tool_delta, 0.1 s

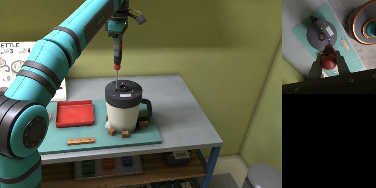R -58 415 925, 0 100 1, -16 1 -99, 31. Base. Camera 811, 4 54 84, 100 -7 0

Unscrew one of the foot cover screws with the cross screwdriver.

R500498499500500433491 B500500500
